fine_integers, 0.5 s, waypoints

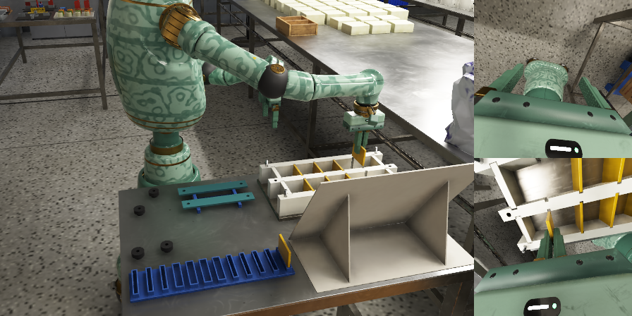R 554 -445 913, 0 0 -100, -100 -1 0, 5. L 412 13 836, 0 0 -100, 0 -100 0, 110. Base. Camera -110 -1563 1545, 21 86 -47, 97 -24 1
55412,-44546,91323,22294,-22119,47,481,41165,1299,83592,-31413,-21,23,11000,0,0,0

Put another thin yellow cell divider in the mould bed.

55470,-44803,89953,22205,-22199,42,11,41146,1309,83599,-31414,9,4,11000,-33,5,0
